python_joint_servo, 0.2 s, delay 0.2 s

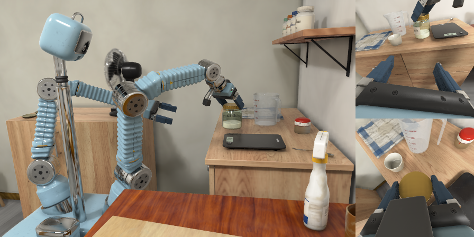R joints 30 -27 -14 94 -6 54 -19, 278 -591 128, 61 -39 -69, -54 -84 -1, 76. L joints -68 22 -8 107 93 19 52, 294 -318 78, 11 -95 -29, -94 -1 -34, 94. Torso joints 246. Camera -916 -621 341, 95 22 -22, 21 -98 -4
right.servo_j([0.527, -0.470, -0.240, 1.632, -0.111, 0.940, -0.339])
right.gripper.move(0.076)
left.servo_j([-1.179, 0.380, -0.139, 1.869, 1.622, 0.338, 0.916])
left.gripper.move(0.094)
torso.move(0.246)

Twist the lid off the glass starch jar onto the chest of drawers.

right.servo_j([0.510, -0.520, -0.222, 1.761, -0.116, 0.871, -0.360])
right.gripper.move(0.066)
left.servo_j([-1.153, 0.628, -0.060, 1.624, 1.799, 0.390, 0.948])
